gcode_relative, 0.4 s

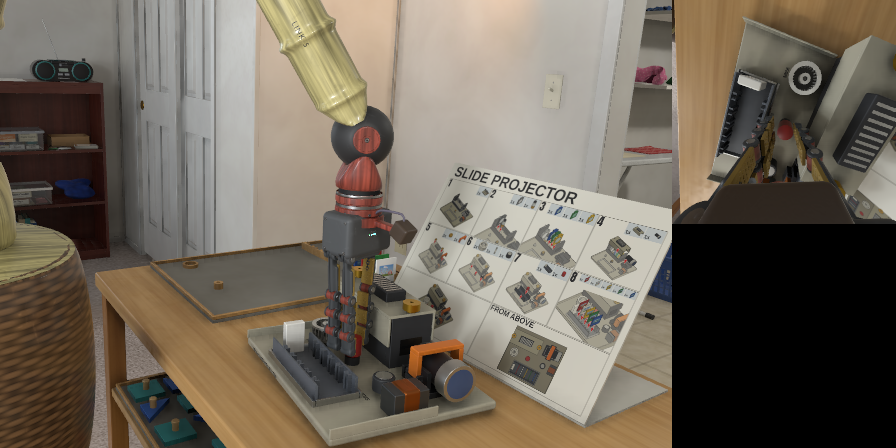R 464 -313 61, 0 -1 -100, 99 12 -1, 30. Base. Camera -126 -936 435, 64 73 -24, 76 -65 5

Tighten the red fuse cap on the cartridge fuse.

G91 G1 X0.8 Y-0.3 Z-0.1 A-0.2 B-0.1 C24.6 S0.3
